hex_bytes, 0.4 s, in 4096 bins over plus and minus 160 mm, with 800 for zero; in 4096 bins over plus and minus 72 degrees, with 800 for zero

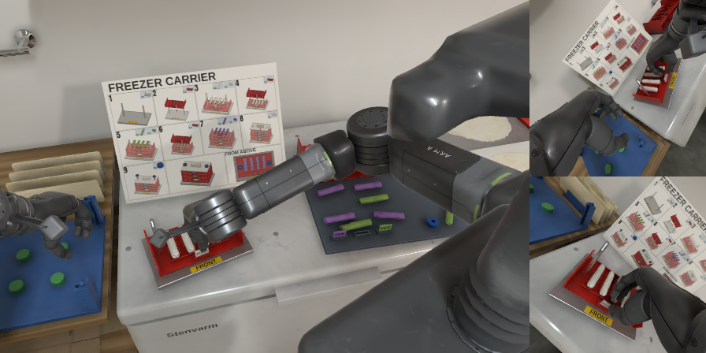R -136 711 542, -2 100 3, -44 -3 90, 11, tips 15 34 124, 24 60 125, 6 60 125, -10 40 65, -21 39 59. L -334 590 448, 0 100 0, -24 1 -97, 31, tips 15 -24 124, 23 -70 125, 6 -70 125, -10 -40 66, -21 -39 60. Base. Camera 782, 0 69 72, 100 0 0

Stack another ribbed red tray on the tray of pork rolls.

7F57FD802800800800CFC8007908198008938267F47C27C1800800800800800800800800800800800800AC1800800800800800800800800800800800800800800800800800800
